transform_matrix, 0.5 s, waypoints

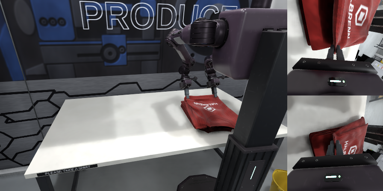R 400 -113 911, -57 0 -82, -82 0 57, 7. L 401 107 912, -57 0 -82, -82 0 57, 8. Base. Camera -615 569 1400, 91 -12 -41, -13 -99 1
right matrix: 0.000 -0.818 -0.575 0.400 -1.000 0.000 0.001 -0.113 -0.001 0.575 -0.818 0.911; gripper: 0.007
left matrix: 0.001 -0.821 -0.570 0.401 -1.000 0.000 -0.001 0.107 0.001 0.570 -0.821 0.912; gripper: 0.008
base: 0.000 0.000 0.000

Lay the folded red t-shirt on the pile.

right matrix: 0.000 -0.811 -0.585 0.407 -1.000 0.001 0.000 -0.114 0.001 0.585 -0.811 0.906; gripper: 0.006
left matrix: -0.006 -0.808 -0.589 0.409 -1.000 0.005 0.004 0.105 -0.001 0.589 -0.808 0.907; gripper: 0.006
